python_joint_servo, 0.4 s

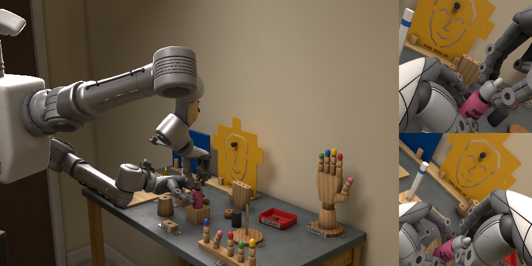R joints 60 114 -84 133 -138 39 -103, 416 -462 953, 6 -3 -100, 98 -20 7, 18, tips 16 33 134, 26 66 135, 7 67 135, -11 46 60. L joints 53 -13 -91 71 -22 -44 160, 422 -455 893, -7 -90 -43, -100 8 0, 24, tips 15 -28 134, 26 -68 135, 8 -69 135, -11 -47 60. Torso joints 739. Base. Camera -908 -1233 1521, 84 48 -25, 49 -87 -2
right.servo_j([1.040, 1.985, -1.470, 2.329, -2.406, 0.687, -1.798])
right.gripper.move(0.018)
right.move_thumb(0.016, 0.033, 0.134)
right.move_index(0.026, 0.066, 0.135)
right.move_middle(0.007, 0.067, 0.135)
right.move_ring(-0.011, 0.046, 0.060)
left.servo_j([0.931, -0.227, -1.591, 1.231, -0.382, -0.761, 2.796])
left.gripper.move(0.024)
left.move_thumb(0.015, -0.028, 0.134)
left.move_index(0.026, -0.068, 0.135)
left.move_middle(0.008, -0.069, 0.135)
left.move_ring(-0.011, -0.047, 0.060)
torso.move(0.739)
base.move(0.000, 0.000, 0.000)

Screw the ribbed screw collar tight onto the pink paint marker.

right.servo_j([1.079, 1.802, -1.399, 2.373, -2.354, 1.282, -1.263])
right.gripper.move(0.002)
right.move_thumb(0.016, 0.050, 0.129)
right.move_index(0.024, 0.057, 0.132)
right.move_middle(0.007, 0.060, 0.132)
right.move_ring(-0.011, 0.046, 0.061)
left.servo_j([0.929, -0.228, -1.591, 1.227, -0.389, -0.758, 2.800])
left.gripper.move(0.009)
left.move_thumb(0.020, -0.075, 0.112)
left.move_index(0.022, -0.043, 0.124)
left.move_middle(0.006, -0.050, 0.127)
